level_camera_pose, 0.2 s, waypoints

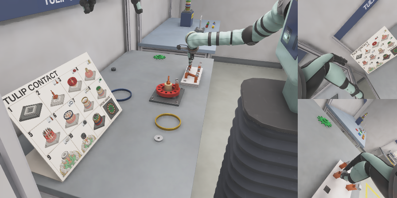R 261 496 1271, 0 100 1, 31 -1 95, 0, tips 12 30 104, 13 47 106, 6 37 59. L -68 63 450, 0 100 0, 99 0 -17, 81, tips 13 10 103, 18 -89 104, 3 -89 105. Base. Camera 563, 0 51 86, 100 -1 0
R565624568500600501531499595000t500500500i500500500m500500500 L483516362500600500599500483081t500500500i500500500m500500500 B500500500

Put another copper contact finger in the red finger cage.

R565622568t501511496i502491496m500500499
